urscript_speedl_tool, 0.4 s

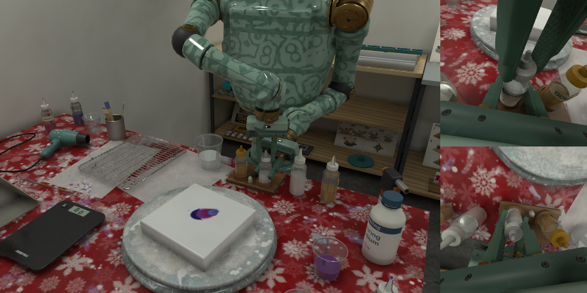R 124 511 891, 1 100 -1, -99 1 11, 29. L 123 566 890, -53 50 -68, -79 0 62, 36. Base. Camera 623, -1 47 88, 100 2 0

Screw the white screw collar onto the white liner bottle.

speedl(in_tool([-0.001, 0.002, 0.002, 0.00, 0.00, 2.17]), a=5) # right
rq_move(255) # right
speedl(in_tool([0.000, 0.000, 0.000, 0.00, 0.00, 0.00]), a=5) # left
rq_move(255) # left
set_base([0.000, 0.000, 0.000])
